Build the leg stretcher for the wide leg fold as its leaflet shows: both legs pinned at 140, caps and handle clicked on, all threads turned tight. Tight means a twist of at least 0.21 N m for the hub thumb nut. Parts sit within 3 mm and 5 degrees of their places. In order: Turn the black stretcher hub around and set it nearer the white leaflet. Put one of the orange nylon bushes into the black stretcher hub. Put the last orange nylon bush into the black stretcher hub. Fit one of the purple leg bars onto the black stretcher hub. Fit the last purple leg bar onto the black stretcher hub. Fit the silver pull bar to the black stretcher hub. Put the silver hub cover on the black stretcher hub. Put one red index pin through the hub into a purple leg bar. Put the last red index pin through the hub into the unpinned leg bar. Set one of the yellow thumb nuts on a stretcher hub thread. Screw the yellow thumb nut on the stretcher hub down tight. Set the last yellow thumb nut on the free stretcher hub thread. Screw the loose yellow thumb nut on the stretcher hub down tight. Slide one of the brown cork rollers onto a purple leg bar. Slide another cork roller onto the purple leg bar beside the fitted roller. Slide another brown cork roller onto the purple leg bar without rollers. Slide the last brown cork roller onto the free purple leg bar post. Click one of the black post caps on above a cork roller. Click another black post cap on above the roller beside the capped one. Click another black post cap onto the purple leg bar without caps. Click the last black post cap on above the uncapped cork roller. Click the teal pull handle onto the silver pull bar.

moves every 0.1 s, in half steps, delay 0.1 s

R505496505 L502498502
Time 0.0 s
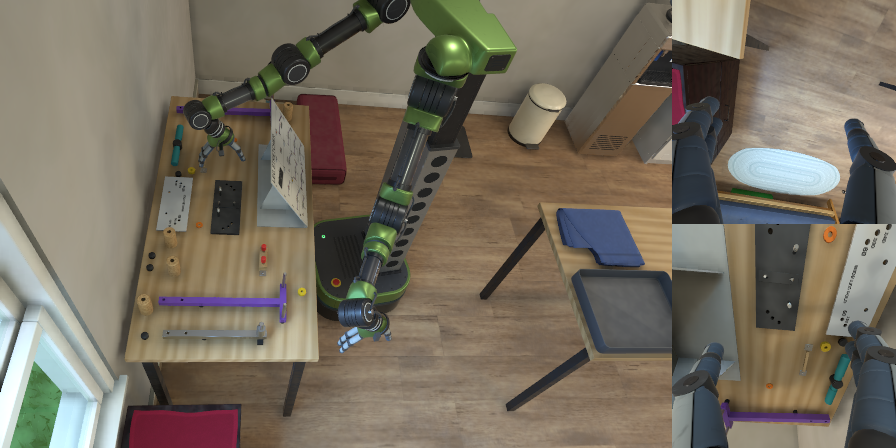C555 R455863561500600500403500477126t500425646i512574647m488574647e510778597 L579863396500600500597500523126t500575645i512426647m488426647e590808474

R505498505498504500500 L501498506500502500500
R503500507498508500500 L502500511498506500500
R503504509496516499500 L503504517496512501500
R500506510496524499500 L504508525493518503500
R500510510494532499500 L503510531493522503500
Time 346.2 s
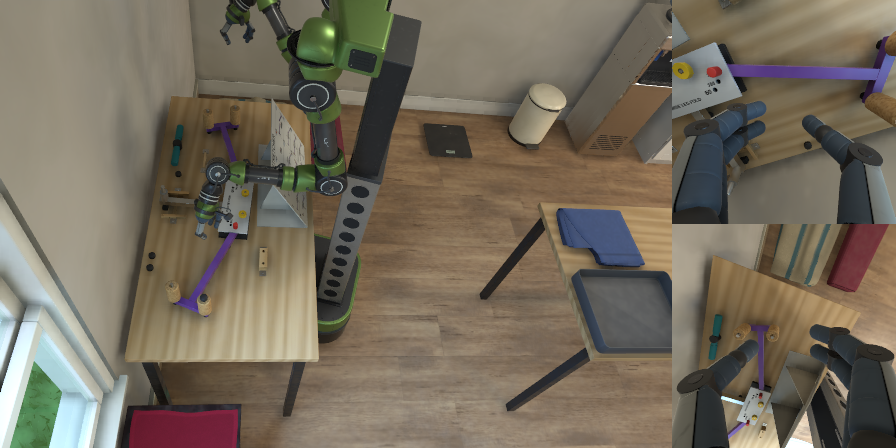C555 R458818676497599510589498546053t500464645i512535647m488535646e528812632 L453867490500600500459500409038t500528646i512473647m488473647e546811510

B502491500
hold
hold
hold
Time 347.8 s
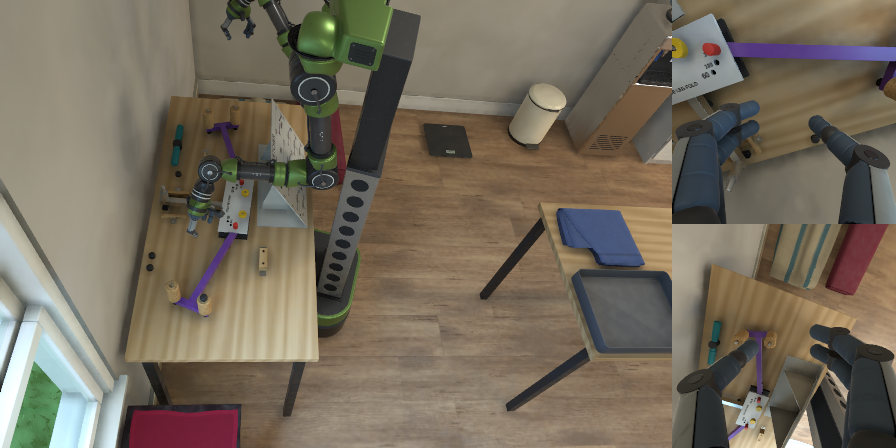C555 R458818681497599510589498546053t500464645i512535647m488535646e528812637 L443873493498600502458501409052t500536646i512466647m488466647e538813516

L356584469509500510500
L356586469509498510500
L369584473509498510500
L387576477507498508500
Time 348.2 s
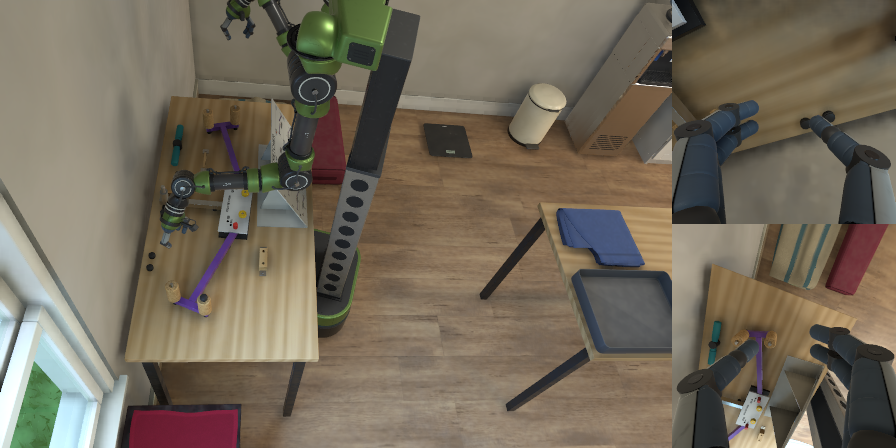C555 R458818681497599510589498546053t500464645i512535647m488535646e528812637 L421886489494600507459504409053t500536646i512466647m488465646e516814513

L413566481506500507500
L438554487504500505500
L462540492
L480528495
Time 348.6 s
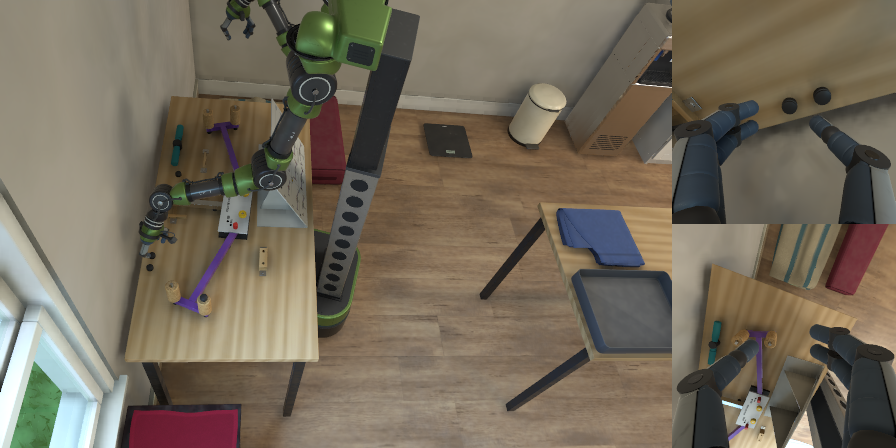C555 R458818681497599510589498546053t500464645i512535647m488535646e528812637 L405897485491599511459506409053t500536646i512466647m488465646e497811510

hold
hold
hold
hold
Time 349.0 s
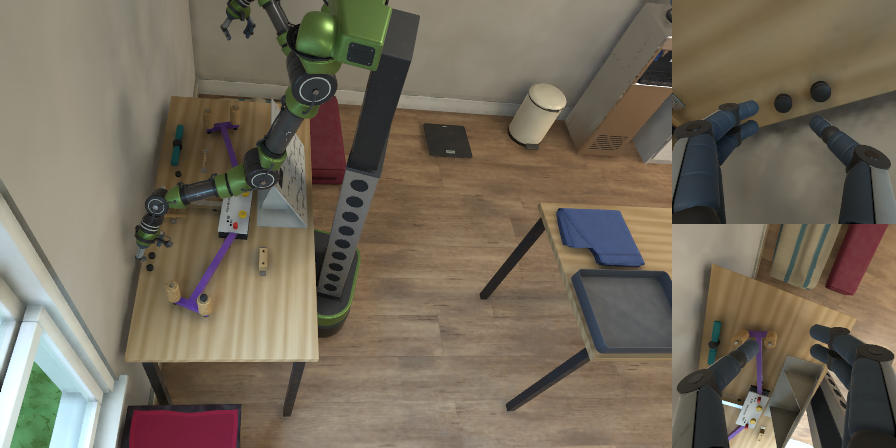C555 R458818681497599510589498546053t500464645i512535647m488535646e528812637 L402901485490599511459506409053t500536646i512466647m488465646e493810509

L502514501t500495500i500504500m500504500
L503528503i500505500m500505500
L503540503t500494500i500505500m500505500
L501544502t500494500i500505500m500505500
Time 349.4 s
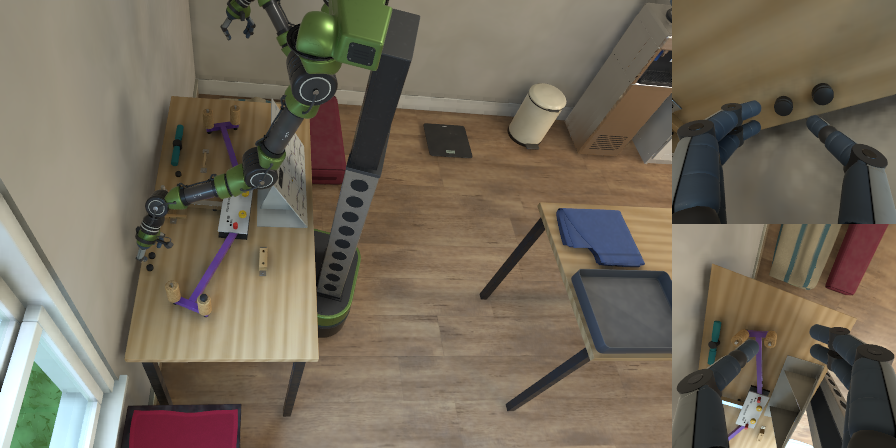C555 R458818681497599510589498546053t500464645i512535647m488535646e528812637 L402904485490599511459506409046t500532646i512469647m488469647e492810509

L500536500t500494500i500505500m500505500
L502528499t500494500i500505500m500505500
L502516499501500502500t500494500i500505500m500505500
Lt500494500i500505500m500505500
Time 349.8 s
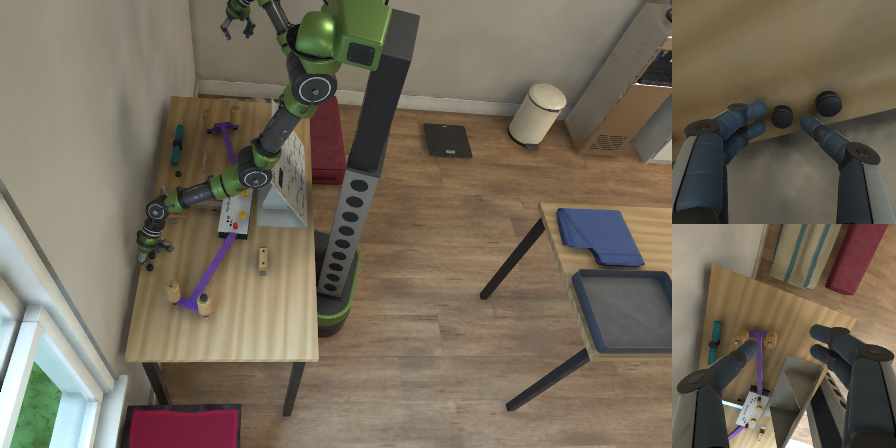C555 R458818681497599510589498546053t500464645i512535647m488535646e528812637 L402909485490599511459506409034t500525646i512474647m488474647e488808508

Lt500495500i500505500m500505500
Lt500494500i500505500m500505500
Lt500494500i500505500m500505500
Li500505500m500505500
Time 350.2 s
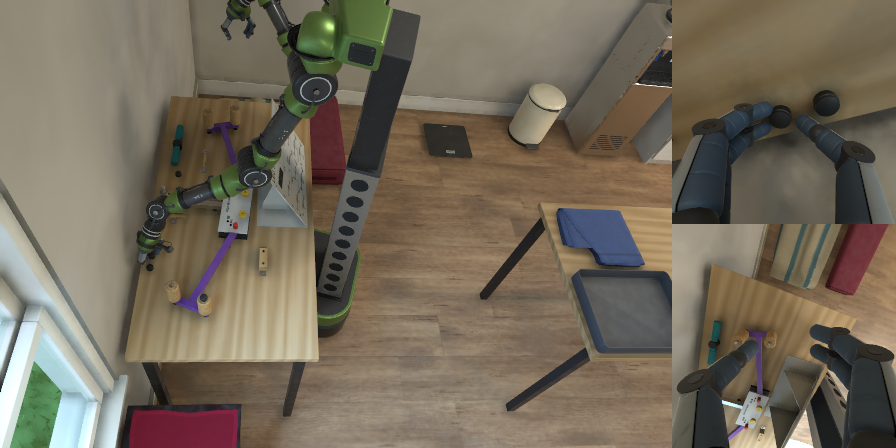C555 R458818681497599510589498546053t500464645i512535647m488535646e528812637 L401909485489599511459505409023t500520646i512480647m488480647e487808508

Lt500495500i500505500m500505500
Lt500495500i500505500m500505500
Lt500499500i500500499m500505500
Lt500498499i500502499m500501499
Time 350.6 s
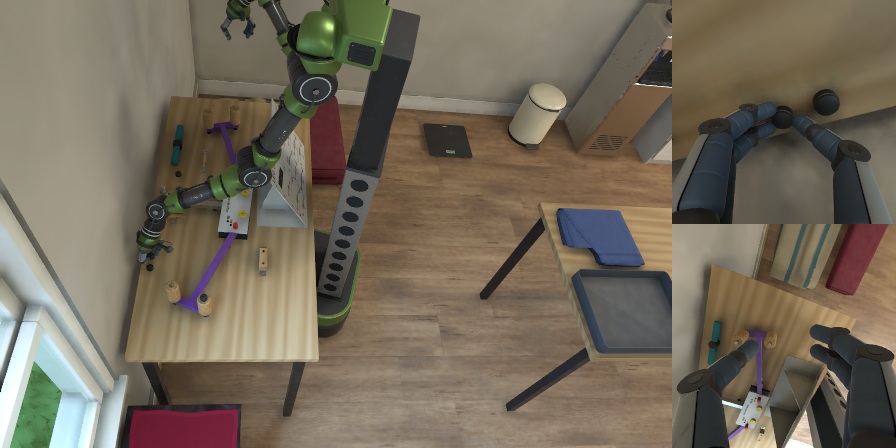C555 R458818681497599510589498546053t500464645i512535647m488535646e528812637 L401909485489599510459505409017t500518646i512484647m488485647e487808508

Lt500493497i500506498m500504498
Lt500487495i500510497m500507497
L507506502t500484494i500512496m500510496
hold
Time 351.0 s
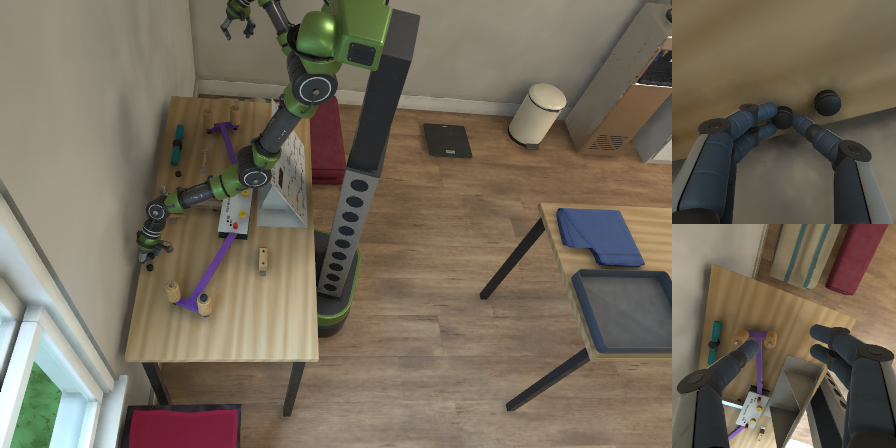C555 R458818681497599510589498546053t500464645i512535647m488535646e528812637 L401909485489599511459505409014t500516645i512485646m488486646e487808508

Lt500487495
hold
L507500502
L507492502
L509476495
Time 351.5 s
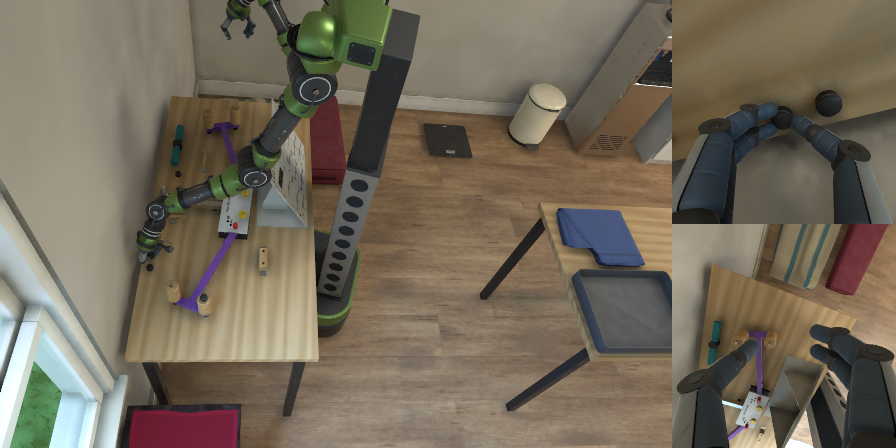C555 R458818681497599510589498546053t500464645i512535647m488535646e528812637 L401909485489599511459506409013t500516645i512485646m488486646e487808508

L512456484
L523436464502500499500
L541422440
L555410415504500499500
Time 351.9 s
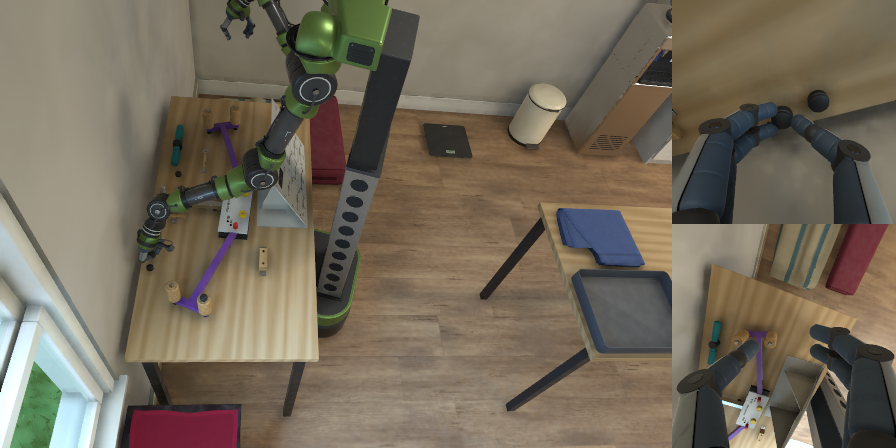C555 R458818681497599510589498546053t500464645i512535647m488535646e528812637 L404903482489599512459506409013t500516645i512485646m488486646e492810508

L567402393
L576398380504500499500
L580398373503500497500
L579406377503500497500
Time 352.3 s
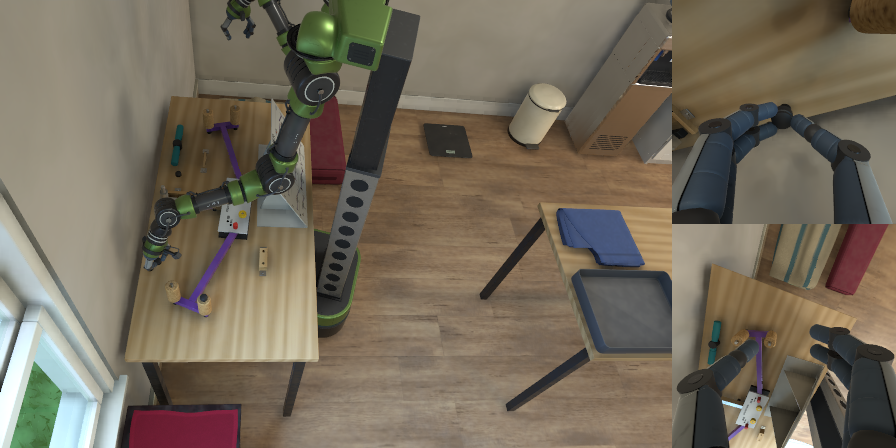C555 R458818681497599510589498546053t500464645i512535647m488535646e528812637 L414888466490599514459508409013t500516645i512485646m488486646e504813507

L573418387503500497500
L563436402
L552456420
L538476443502500499500
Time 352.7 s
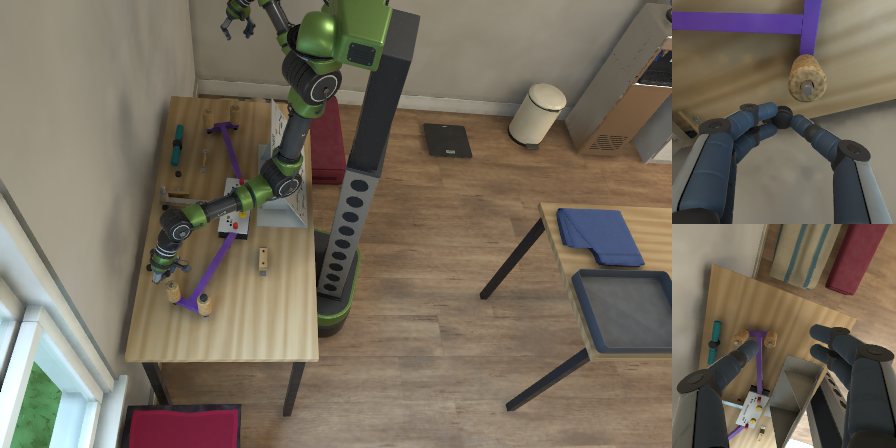C555 R458818681497599510589498546053t500464645i512535647m488535646e528812637 L425875448491598515459510409013t500516645i512485646m488486646e508813505

L525494464
L515504479
hold
hold
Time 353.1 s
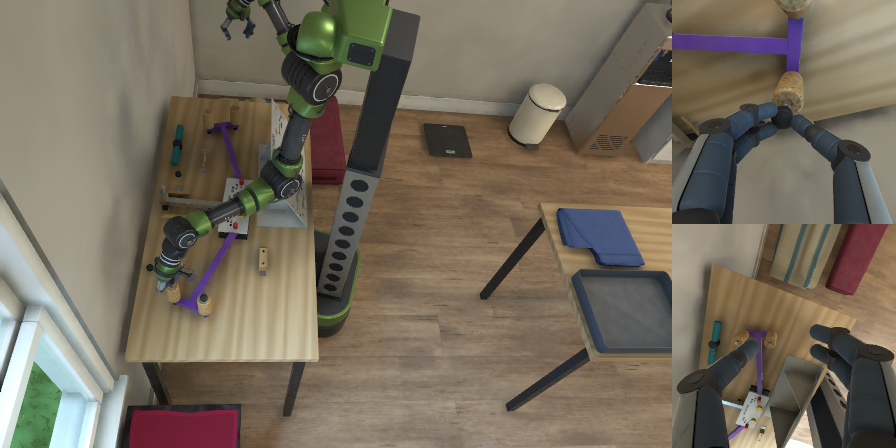C555 R458818680497599510589498546053t500464645i512535647m488535646e528812637 L429874442491598516459511409013t500516645i512485646m488486646e508813503

hold
hold
L501504502496500499500
L501508502491500498500
L501512502
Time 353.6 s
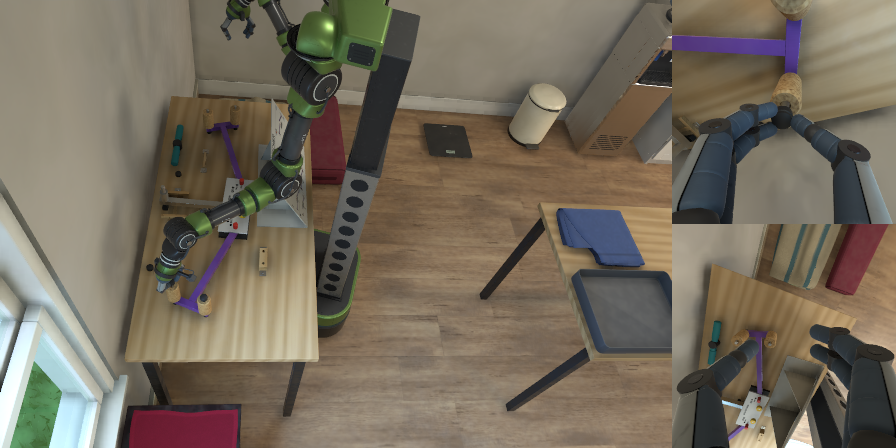C555 R458818681497599510589498546053t500464645i512535647m488535646e528812637 L429875442491598515459511409013t500516645i512485646m488486646e508813503

L501512502
L502512499
L502512499
L502512499
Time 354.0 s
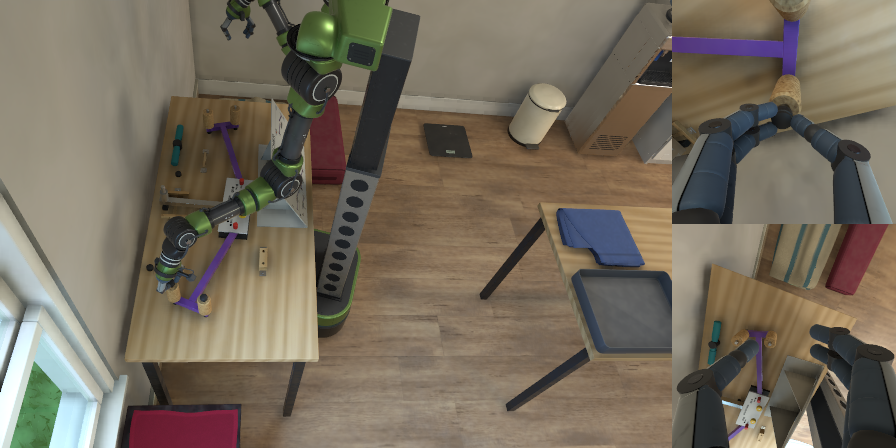C555 R458818681497599510589498546053t500464645i512535647m488535646e528812637 L429877442492599512459508409013t500516645i512485646m488486646e509813504

L502510499
hold
hold
hold
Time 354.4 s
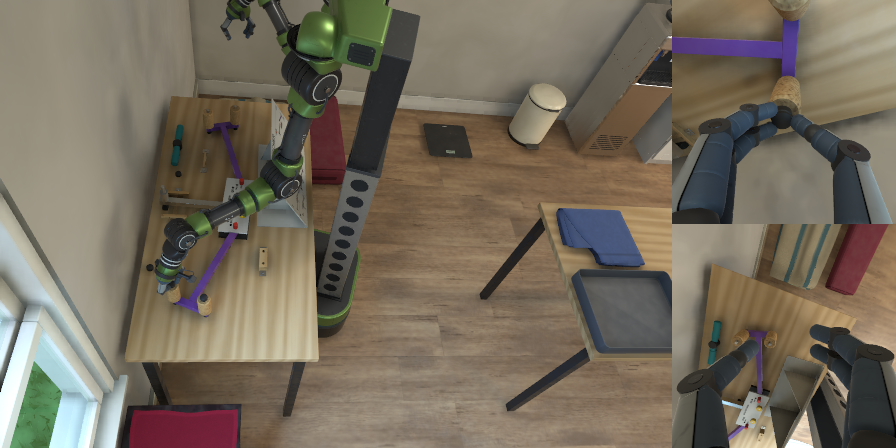C555 R458818680497599510589498546053t500464645i512535647m488535646e528812637 L429878442492599512459508409013t500516645i512485646m488486646e508813504

L502500501
hold
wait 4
L502500501
hold
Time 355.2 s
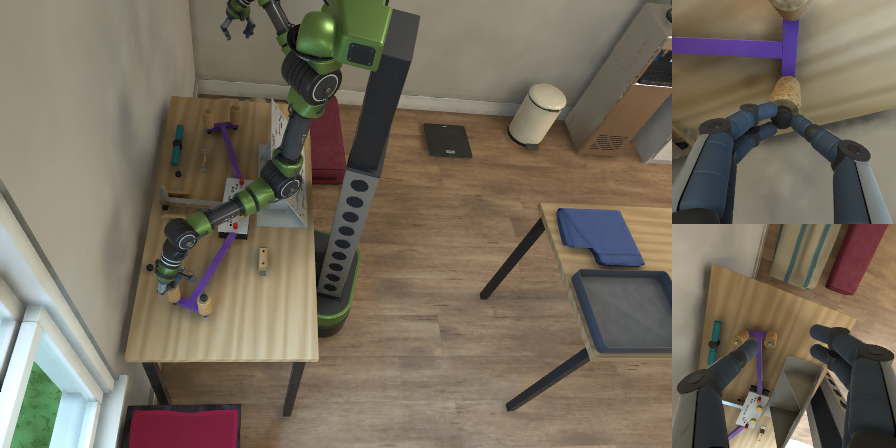C555 R458818680497599510589498546053t500464645i512535647m488535646e528812637 L429879442492599512459508409013t500516645i512485646m488486646e508813504

hold
L502498501t500494498i500506498m500505498
L502496501t500499500i500501500m500501500
L502492501495502497500t500501500i500499500m500498500
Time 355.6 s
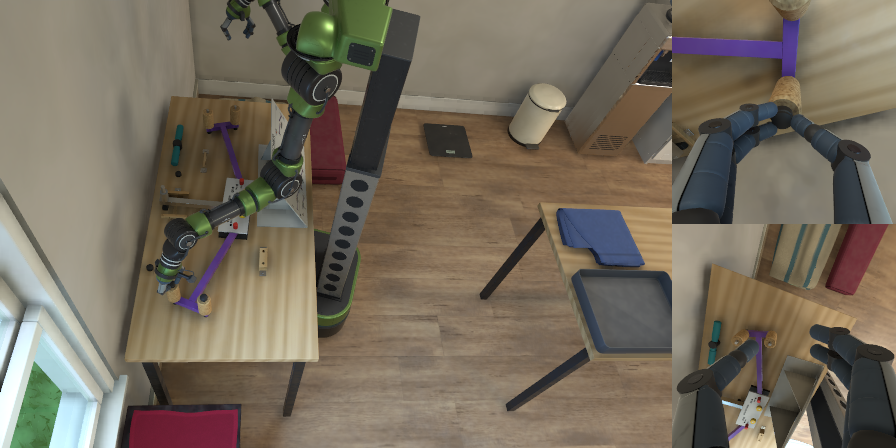C555 R458818680497599510589498546053t500464645i512535647m488535646e528812637 L429879442492599512459508409013t500516645i512485646m488486646e508813504

L501488502488502493500t500502500i500497500m500497500
L501484504480502489500
L501480504478500488500
L501482504483500490500
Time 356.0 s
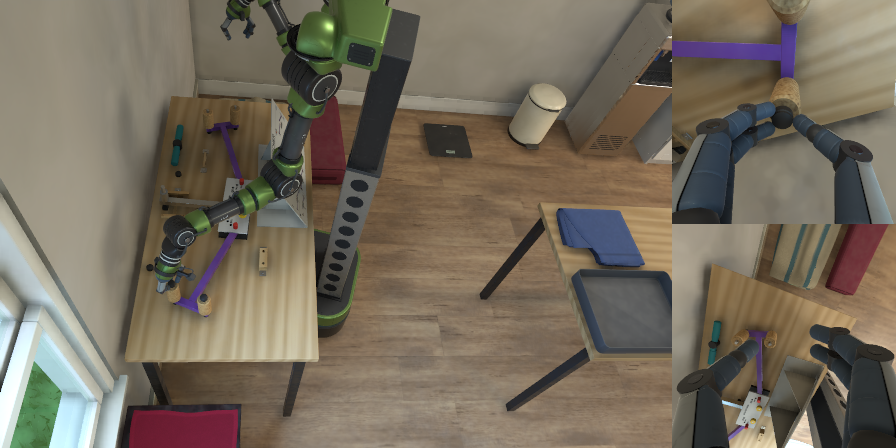C555 R458818680497599510589498546053t500464645i512535647m488535646e528812637 L429877442495600508459505409019t500519645i512482647m488483646e509813505

Lt500501500i500499500m500498500
hold
L502498499t500501500
Lt500501500
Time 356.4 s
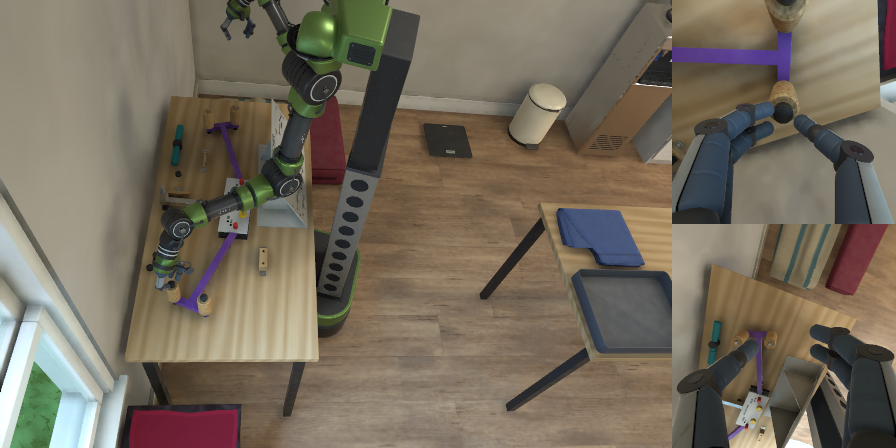C555 R458818681497599510589498546053t500464645i512535647m488535646e528812637 L429875443499600500459500409021t500519645i512481647m488482646e509813506

hold
L502500499499500498500t500496501i500505500m500504501
L501500498
Lt500495500i500505500m500504500
L501500498t500494500i500505500m500506500
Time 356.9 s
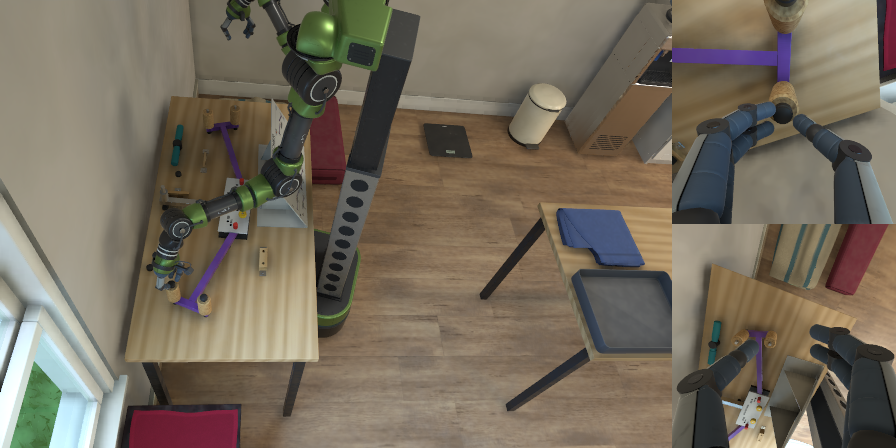C555 R458818681497599510589498546053t500464645i512535647m488535646e528812637 L429876442500600500459500409017t500517646i512484647m488483647e508813506

L502500499t500495498i500504499m500504499
Lt500486494i500511496m500511496
Lt500496499i500503499m500503499
Lt500491496i500507497m500507497
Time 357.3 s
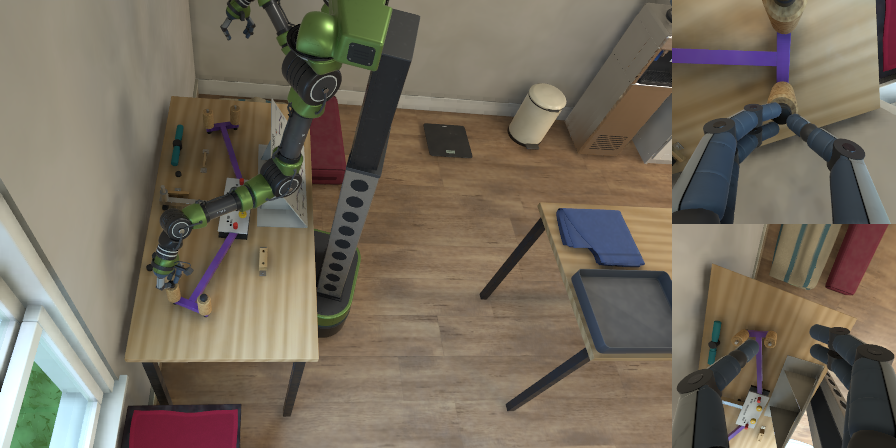C555 R458818681497599510589498546053t500464645i512535647m488535646e528812637 L429876442500600500459500409002t500509644i512490646m488490646e508813505

Lt500503502i500499501m500499501
Lt500506503i500496502m500497502
hold
hold
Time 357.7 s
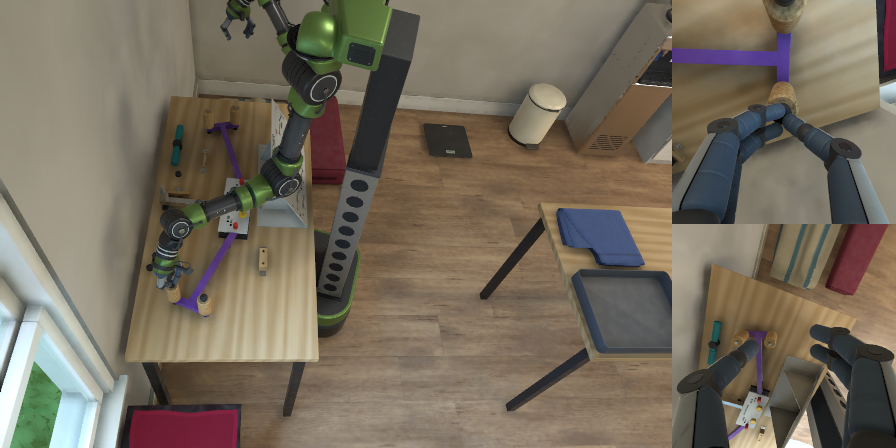C555 R458818681497599510589498546053t500464645i512535647m488535646e528812637 L429876442500600500459500409000t500509645i512491646m488491646e508813505

hold
L502500499
hold
hold
L502502499m500499500
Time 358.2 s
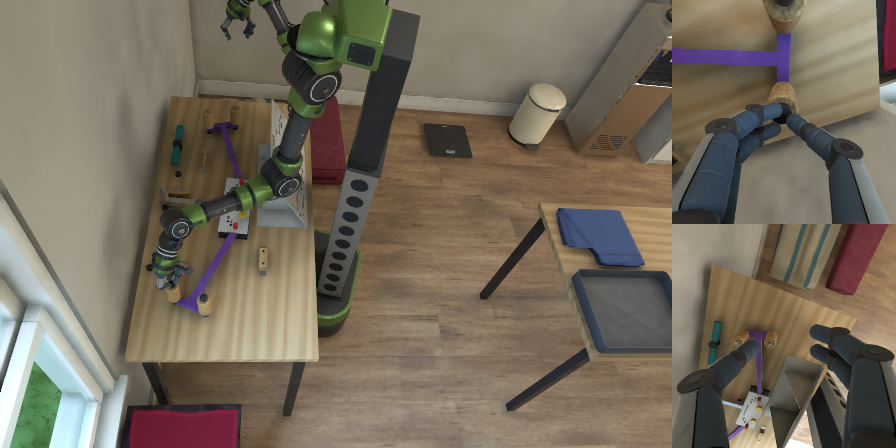C555 R458818681497599510589498546053t500464645i512535647m488535646e528812637 L429876442500600500459500409004t500511646i512489646m488490646e508813505

L502506499
L502512499
L502518499
L502522499m500499501
L502528499i500500501
L501530498
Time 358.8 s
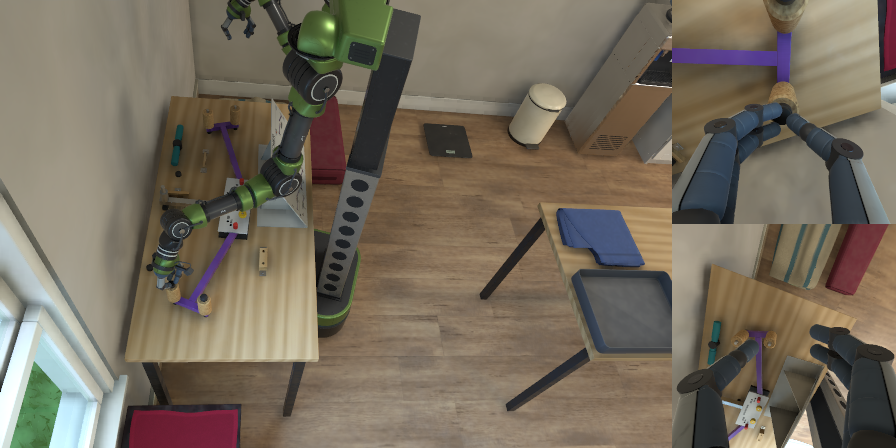C555 R458818681497599510589498546053t500464645i512535647m488535646e528812637 L429876442500600500459500409005t500511646i512489646m488490646e508813505

L501536498m500498502
L501538498
L501540496i500499503
L501540496i500498503m500496504
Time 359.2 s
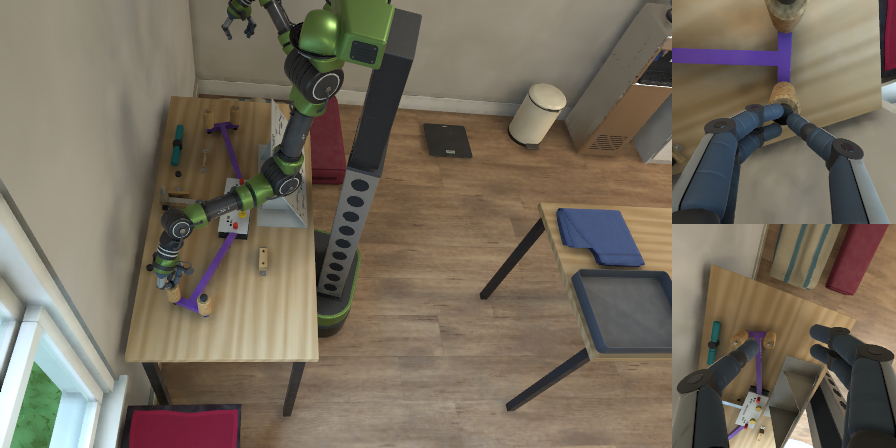C555 R459818682497599510589498546053t500464645i512535647m488535646e528812637 L429877443500600500459500409004t500512646i512491645m488491644e507813505

Lt500498499i500497502m500496503
L501542496t500494498i500500501m500499501
Lt500491496i500503500m500502500
Lt500487494i500506499m500506499
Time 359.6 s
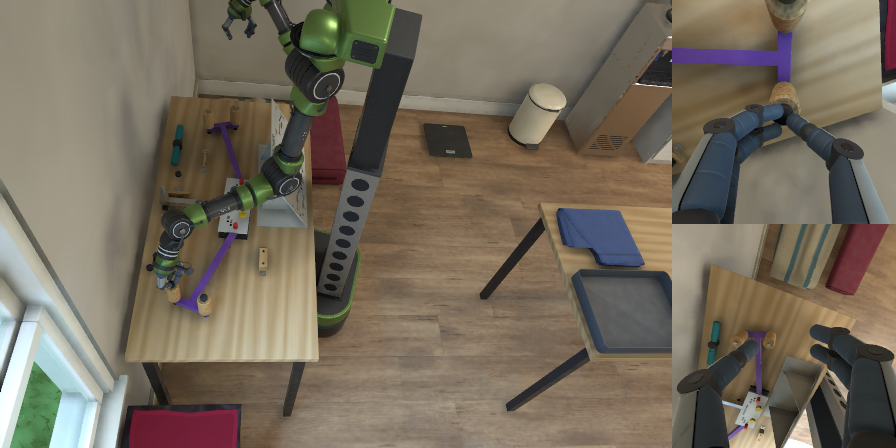C555 R459818681497599510589498546053t500464645i512535647m488535646e528812637 L429877443500600500459500409003t500511645i512490644m488491644e507813505

Lt500483491i500511497m500510497
Lt500479489i500514496m500513496
Lt500477487i500516495m500515495
Lm500516495
L501532498
L501524498
L501516498
L501506496
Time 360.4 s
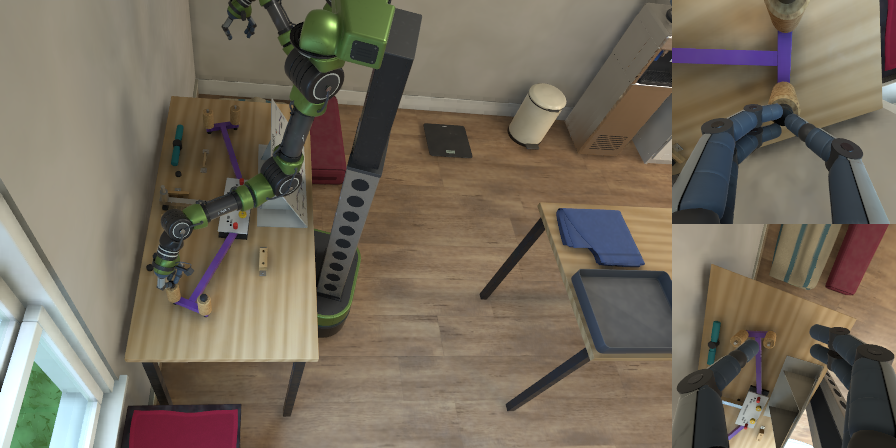C555 R459818681497599510589498546053t500464645i512535647m488535646e528812637 L429877443500600500459500409002t500510645i512490643m488491643e507813505

L501500496
L501494498t500479488i500514495m500512496
L505490503t500506503i500492505m500490506
L506488507i500491505m500490505
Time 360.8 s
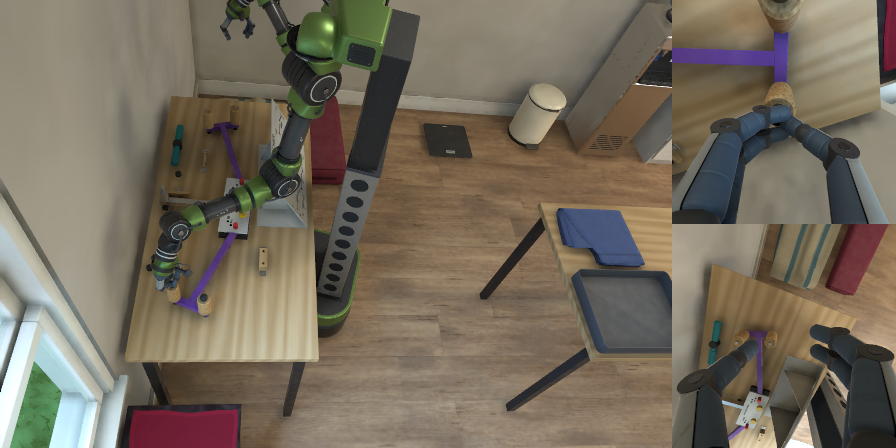C555 R457817680497599510589498546053t500464645i512535647m488535646e528812637 L428877441500600500459500409000t500504642i512498642m488499641e508813505

Lt500507503
Lm500494502
Lm500498501
hold
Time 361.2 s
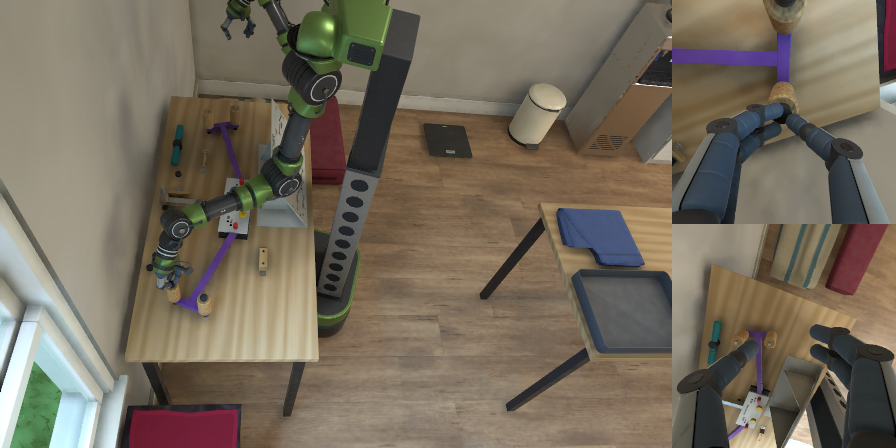C555 R458817681497599510589498546053t500464645i512535647m488535646e528812637 L429876443500600500459500409004t500511646i512490646m488490646e508813505

Lt500503500i500497500m500497500
L502498499t500511500i500488500m500489500
Lt500519500i500480500m500481500
L504490501t500521500i500479500m500479500
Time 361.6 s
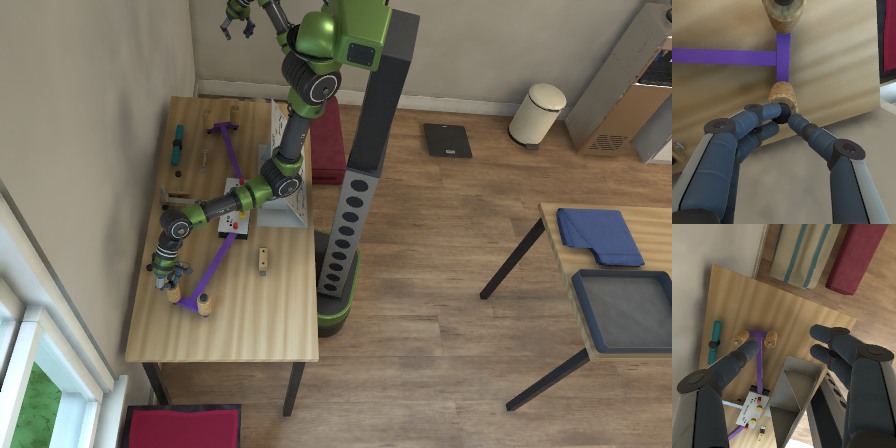C555 R458817680497599510589498546053t500464645i512535647m488535646e528812637 L429876442500600500459500409012t500515646i512486647m488486647e508813505

L502484501i500485500
L495480510501500502500
L483482522502500501500
L464502542506500505500
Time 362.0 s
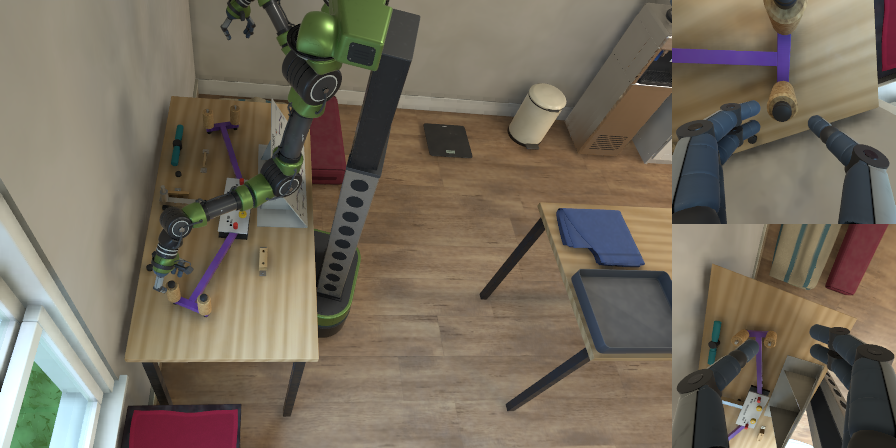C555 R458817681497599510589498546053t500464645i512535647m488535646e528812637 L429874443500600500459500409052t500535646i512466647m488466647e508813506

L449526561508500506500
L435552577509500508500
L427568586509500510500
L424580591509500510500
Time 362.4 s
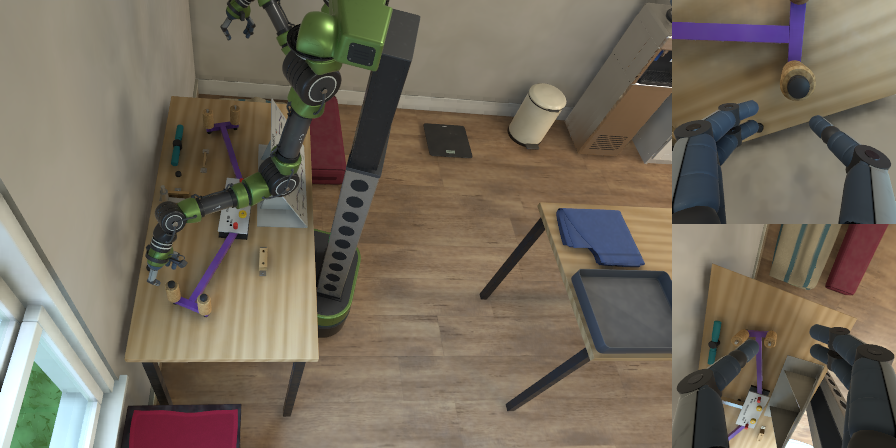C555 R458817680497599510589498546053t500464645i512535647m488535646e528812637 L421876451497600503459502409053t500536646i512465647m488465647e506813506

L424584591511500509500
L432582582509500510500
L443576571509500508500
L457566554506500507500
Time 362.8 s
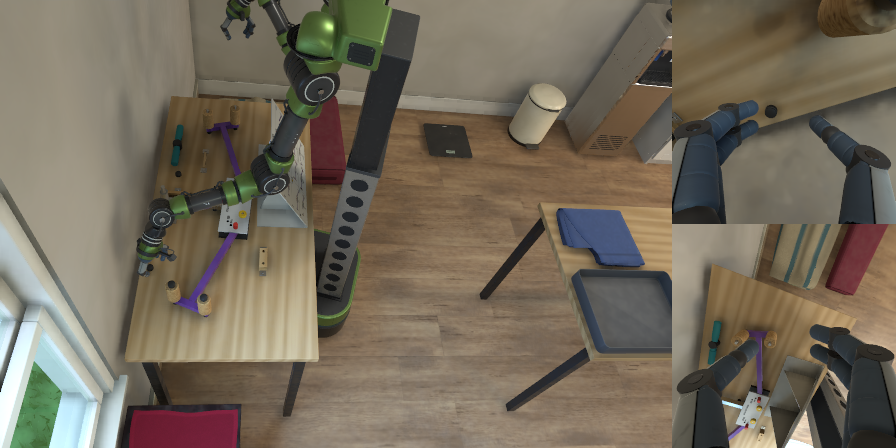C555 R458818681497599510589498546053t500464645i512535647m488535646e528812637 L409889465493599508459504409053t500536646i512465647m488465647e499811506

L469554538506500505500
L484540523
L493528512
L497516505
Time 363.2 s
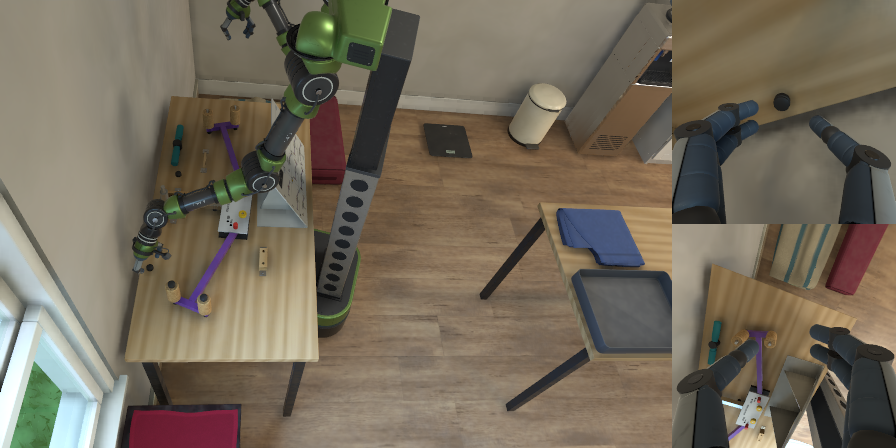C555 R458818681497599510589498546053t500464645i512535647m488535646e528812637 L403899472490599511459506409053t500536646i512465647m488465647e492809505

hold
hold
hold
hold
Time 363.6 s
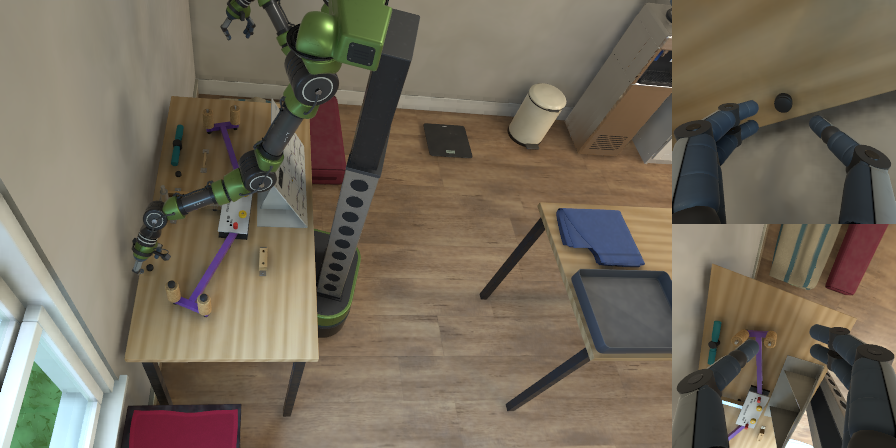C555 R458818681497599510589498546053t500464645i512535647m488535646e528812637 L402901473490599511459506409053t500536646i512465647m488465647e490809505

L504512501t500496500i500503500m500504500
L504526501501498502500t500495500i500505500m500505500
L504538501t500495500i500505500m500505500
L502542501t500494500i500505500m500505500
L502536499t500494500i500505500m500505500
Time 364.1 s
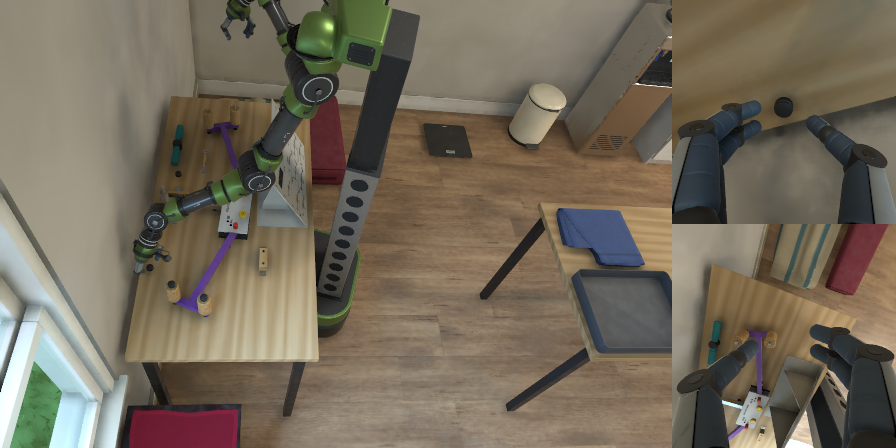C555 R458818681497599510589498546053t500464645i512535647m488535646e528812637 L403905473490599512459506409046t500532646i512469647m488469647e489808504

L502528501t500494500i500505500m500505500
Lt500494500i500505500m500505500
Lt500495500i500505500m500505500
Lt500495500i500505500m500505500
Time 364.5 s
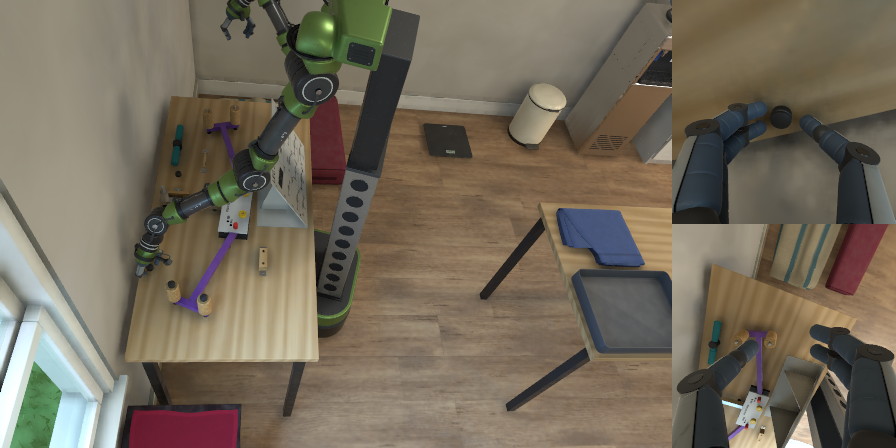C555 R458817681497599510589498546053t500464645i512535647m488535646e528812637 L402909473489599511459506409033t500525646i512475647m488475647e486807503

R502498499 Lt500495500i500505500m500505500
Lt500495500i500505500m500505500
Lt500495500i500505500m500505500
Lt500495500i500505500m500505500
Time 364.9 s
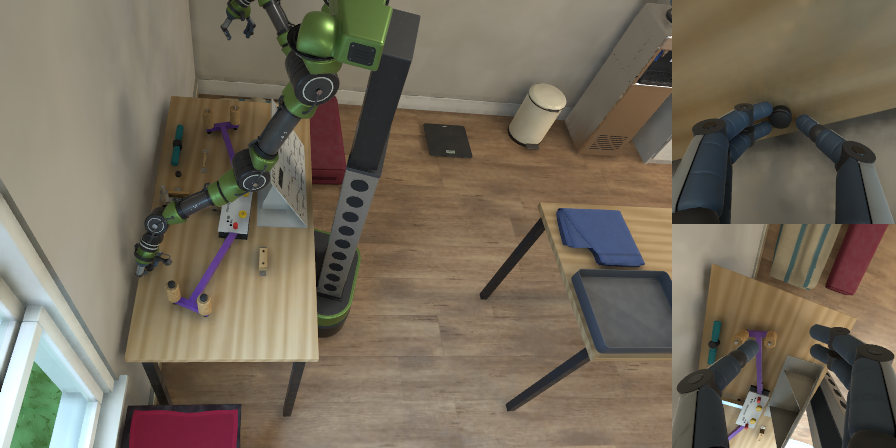C555 R458817681497599510589498546053t500464645i512535647m488535646e528812637 L402909473489599511459505409023t500521646i512480647m488481647e485807503

Lt500495500i500505500m500506500
Lt500495500i500505500m500506500
Lt500499499i500501499m500501499
Lt500493497i500504498m500504498
